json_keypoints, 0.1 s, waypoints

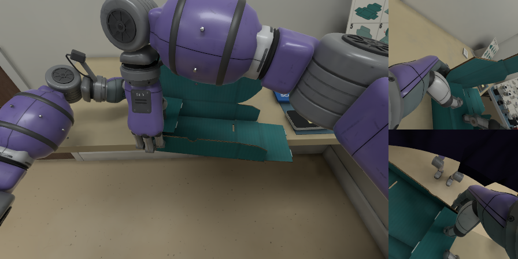R 504 75 827, 46 -2 -89, -89 7 -46, 48, tips 16 15 125, 21 78 126, 4 78 125, -12 79 122. L 606 84 838, -39 -90 -20, -90 33 29, 50, tips 15 -14 125, 21 -79 126, 4 -79 125, -12 -80 122. Base. Head 0 47. Camera 207 0 1143, 68 0 -73, 0 -100 0
{"right": {"points": [449.6, 77.1, 934.0, 534.4, 73.0, 842.7, 474.1, 77.4, 811.8], "thumb": [15.8, 15.4, 124.6], "index": [20.5, 78.4, 125.7], "middle": [4.3, 78.2, 125.1], "ring": [-12.3, 79.0, 121.9]}, "left": {"points": [652.6, 192.3, 861.5, 574.3, 95.8, 848.0, 637.2, 72.8, 828.1], "thumb": [15.0, -14.4, 124.8], "index": [20.9, -79.3, 125.6], "middle": [4.2, -79.3, 124.8], "ring": [-12.3, -80.4, 121.5]}, "base": [0.0, 0.0, 0.000], "head": [-0.003, 0.821]}

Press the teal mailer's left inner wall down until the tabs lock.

{"right": {"points": [450.5, 77.2, 932.6, 535.0, 72.9, 841.1, 475.2, 77.4, 810.4], "thumb": [15.1, 14.4, 124.7], "index": [21.5, 77.4, 124.7], "middle": [4.2, 78.2, 124.9], "ring": [-12.3, 78.7, 121.9]}, "left": {"points": [653.3, 189.1, 850.0, 575.2, 92.7, 834.3, 638.4, 70.0, 815.3], "thumb": [14.9, -14.7, 124.8], "index": [20.9, -79.1, 125.6], "middle": [3.2, -78.6, 124.9], "ring": [-12.6, -75.2, 121.5]}, "base": [0.0, 0.5, 0.000], "head": [-0.007, 0.820]}
